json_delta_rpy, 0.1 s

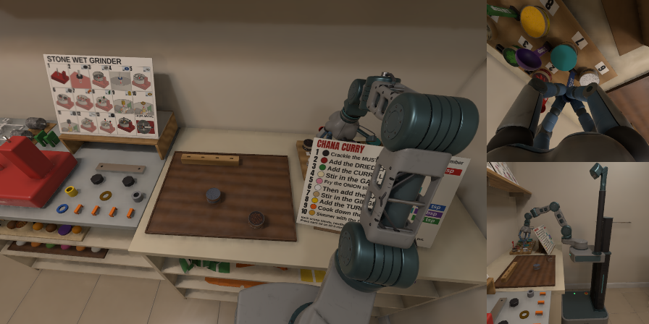R 661 -105 991, 25 4 -97, -10 99 2, 17, tips 0 -17 156, 7 0 156, 0 19 156, -18 0 157. Base. Head 5 48. Camera 19 170 1567, 67 6 -74, 9 -100 0

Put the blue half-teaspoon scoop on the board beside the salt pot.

{"arm": {"position": {"x": -0.2, "y": -0.3, "z": -1.7}, "grip": 0.02}}
